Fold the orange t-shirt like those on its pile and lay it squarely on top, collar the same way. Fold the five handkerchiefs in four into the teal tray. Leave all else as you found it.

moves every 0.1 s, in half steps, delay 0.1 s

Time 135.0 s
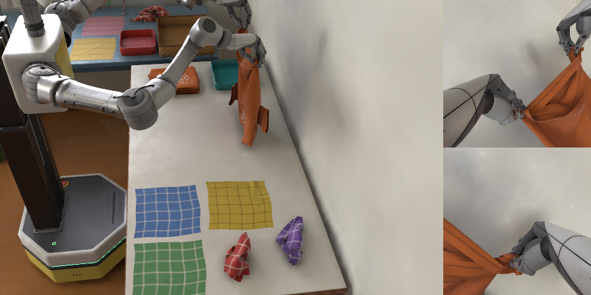C543 R537716593543590506589457512000t517540635i525555636m506555637r489551631e442713519 L528715659542590486415544529000t517456635i526447636m505447635r489449631e416692731

R457530495499500508500t507547473 L457530495503502510500t507454472
R457528495499500508500t507547473 L457530495503502510500t507454472
R459530495497500510500t507547473 L457530493503504510500t507454472
R459530495497500510500t507547473 L457530495503502508500t507454472
R457530495499500510500t507547473 L457530495501502508500t507454472e493500509
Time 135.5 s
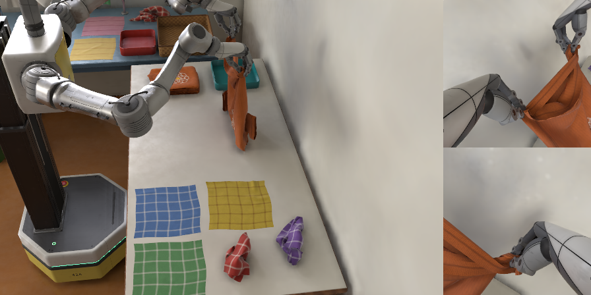C543 R527724592536593505592463512000t517540635i525555636m506555637r489551631e439714514 L518723658535593488413537531000t517456635i527447636m505447635r489449631e413693735

R457528495499500508500t507547472 L457530493501502510500t507454472
R457528495499500508500t507547472 L457528493503502508500t507454472
R457530495499500508500t507547472 L457530495503502508500t507454472
R459530495499500508500t507547472 L457530495503502508500t507454472
R459530495499500508500t507547472 L457530495503502508500t507454472
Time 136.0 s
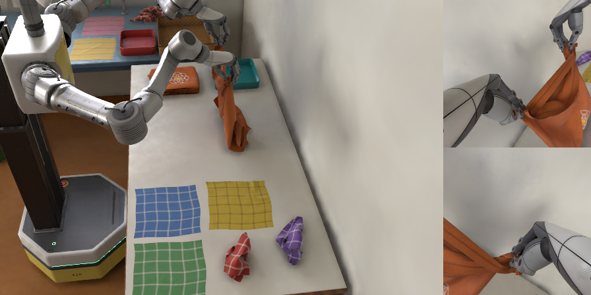C543 R514733590529596504595471512000t517540635i525555636m506554636r489551631e435717507 L505733656528595489411530533000t517456635i527447636m505447635r489449631e410694740

R457528495499500508500t507547472 L457530493503502508500t507454472
R457528495499500508500t507547472e490502487 L457530493503504508500t507454472
R459530495499498508500t507547472 L457530495503504508500t507454472
R459530495499500508500t507547472 L457530495503502508500t507454472
R457530495499500508500t507547472 L457532495503502506500t507454472
